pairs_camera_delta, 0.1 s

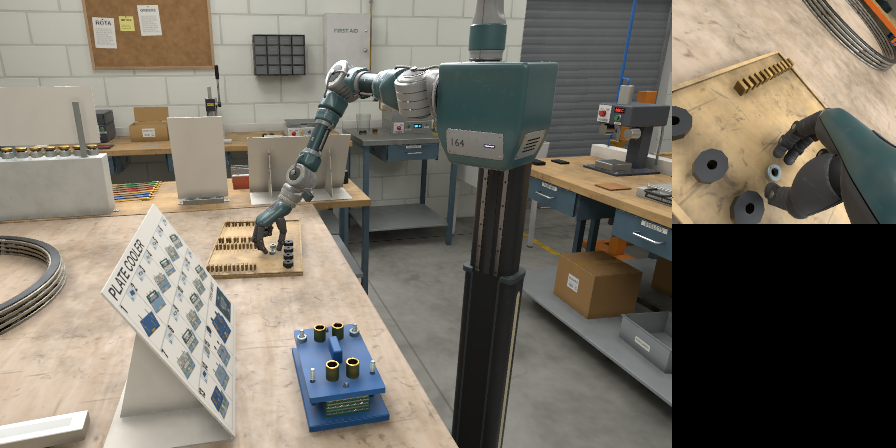R -190 70 1408, 0 95 31, -92 13 -38, 27, tips 15 25 125, 23 68 125, 6 68 126, -10 40 66, -21 39 60. Base. Camera 545, 0 -95 -32

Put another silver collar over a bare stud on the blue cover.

position x=+0 y=+4 z=+2 rotation rx=+0.1 ry=+0.0 rz=+0.0 grip=+1 thumb thumb_x=+0 thumb_y=+0 thumb_z=+0 index index_x=+0 index_y=+1 index_z=+0 middle middle_x=+0 middle_y=-1 middle_z=+0 ring ring_x=+0 ring_y=+0 ring_z=-1 little little_x=+0 little_y=+0 little_z=+0 | base forward=+0 left=+0 turn_left=+0.0
